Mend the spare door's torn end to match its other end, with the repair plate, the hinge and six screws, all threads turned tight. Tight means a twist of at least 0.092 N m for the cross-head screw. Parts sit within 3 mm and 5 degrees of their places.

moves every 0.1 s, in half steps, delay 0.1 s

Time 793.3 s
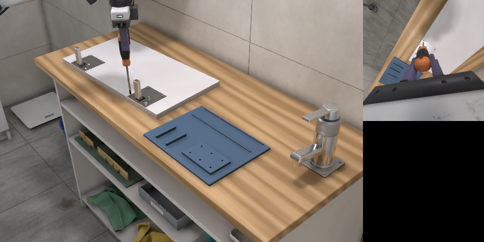C534 R453646559500600499487501599031e366599536

R497498505500384500500
R497500505500384500500
R497500503500384500500
R496500501498384500500
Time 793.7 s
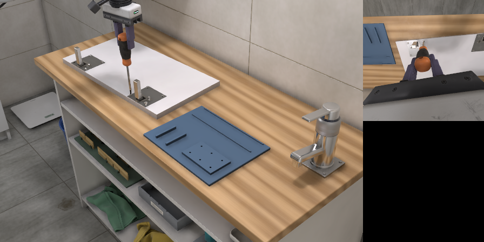C534 R453646560501600500416501554031e366595535

R496498501498384500500
R494500501500384502500
R496500499500392500500
R498504499500432500500
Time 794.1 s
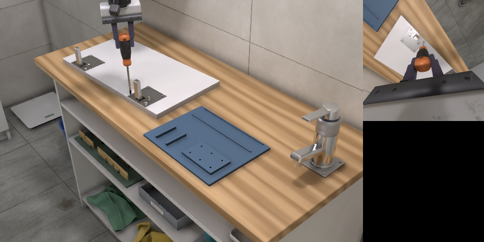C534 R452646560500600500408500461031e365590533

R500508500500482500500
R502506500500542500500
R504502501500588500500
R504502501500610500500
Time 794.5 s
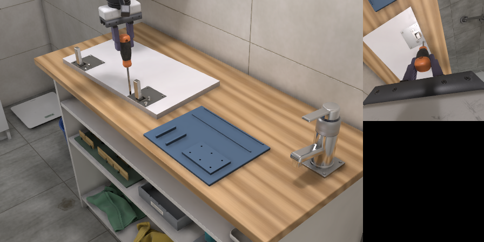C534 R452647560500600500411500455031e365590533

R504502499500612500500
R503502497500612500500
R503502497500612500500
R501502498500612500500
